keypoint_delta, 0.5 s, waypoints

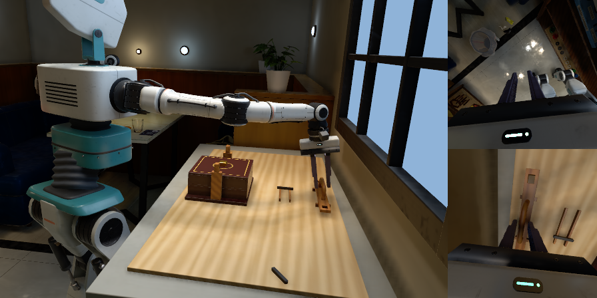R 365 450 1166, 18 98 -3, -97 18 17, 30. L -525 336 1717, 0 100 1, 82 0 -57, 28. Base. Camera 519, 1 27 96, 100 -4 0

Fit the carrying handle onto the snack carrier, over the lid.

R498489500470505506529494496
